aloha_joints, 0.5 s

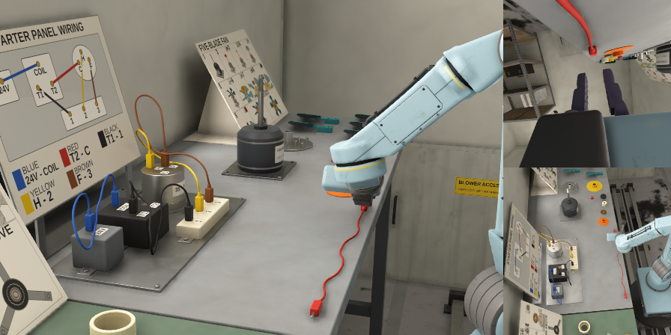R joints -26 -5 -38 139 -92 71 -73, 318 -223 50, -1 -82 -57, 100 -1 0, 22. Torso joints 266. Base. Camera 160 1040 481, 28 -91 -29, -95 -30 0
[-0.449, -0.081, -0.659, 2.428, -1.611, 1.238, -1.273, 0.30, 0.266, 0.000, 0.000, 0.000]

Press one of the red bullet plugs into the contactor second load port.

[-0.389, -0.002, -0.729, 2.430, -1.639, 1.072, -1.187, 0.30, 0.266, 0.000, 0.000, 0.000]
